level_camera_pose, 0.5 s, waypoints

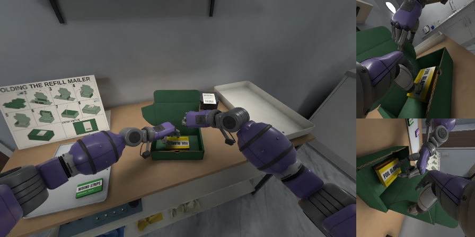R 63 427 462, -6 60 79, -100 1 -8, 36, tips 15 11 125, 15 79 125, 6 43 74, -10 40 66. L -17 514 426, 36 89 26, -73 45 -52, 14, tips 15 -26 124, 15 -67 125, 7 -43 75, -10 -40 66. Base. Head 0 42. Camera 579, 0 67 74, 100 0 0
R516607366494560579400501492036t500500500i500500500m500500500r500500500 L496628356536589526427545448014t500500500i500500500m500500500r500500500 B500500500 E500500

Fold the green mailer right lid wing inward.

R507607372469563571408500460028t501508499 L495631356536590526427544448038t499523502m500500499
